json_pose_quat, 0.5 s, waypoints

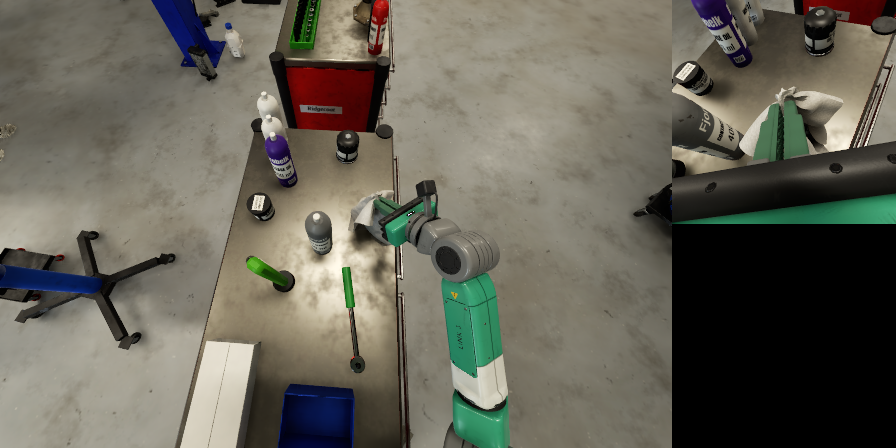R 500 -87 1173, 66 48 -57, 59 -81 0, 3. Base. Camera 256 4 1651, 36 2 -93, 7 -100 0
{"arm": {"position": [0.500, -0.087, 1.173], "rotation": [0.142, -0.843, -0.274, -0.440], "gripper": 0.003}, "base": [0.000, 0.000, 0.000]}

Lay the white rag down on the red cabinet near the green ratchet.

{"arm": {"position": [0.500, -0.087, 1.061], "rotation": [0.140, -0.844, -0.274, -0.438], "gripper": 0.000}}
